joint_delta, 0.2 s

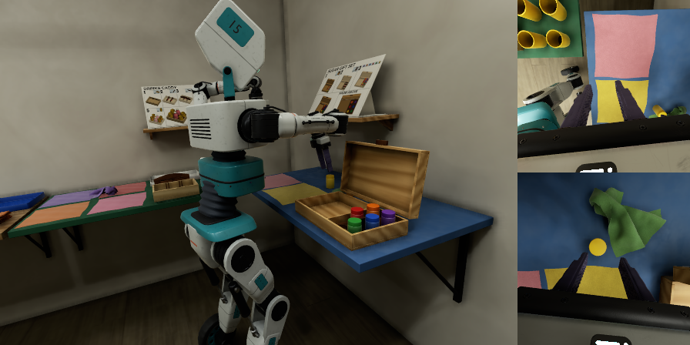R joints 86 9 -85 70 -109 92 -95, 575 -44 915, 21 -10 -97, -41 -91 1, 63. L joints 145 51 -124 108 -56 92 -50, 391 263 1109, 0 0 -100, 99 -12 0, 46. Torso joints 355. Base. Camera -472 -916 1234, 56 79 -23, 80 -59 -8

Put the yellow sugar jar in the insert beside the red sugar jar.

R500486499463496487477500 L502509495503495502513500 B500500500
